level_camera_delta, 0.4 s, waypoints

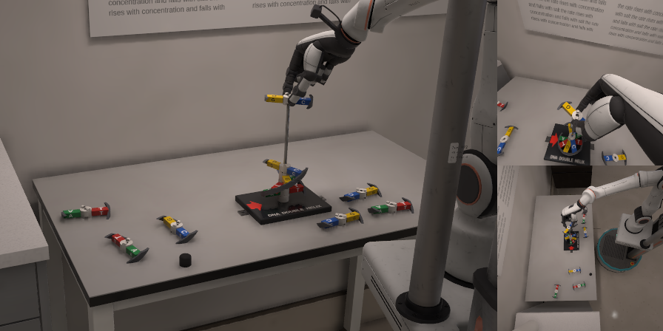R 116 499 1645, -41 90 -11, -26 -1 97, 9, tips 22 45 176, 22 86 178, 9 64 89, -14 61 80, -31 59 72. Camera 794, 1 38 92, 100 -3 0

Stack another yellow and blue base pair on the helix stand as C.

R500589501500500500491t502514495i502485496m500500500r499500500l501500500
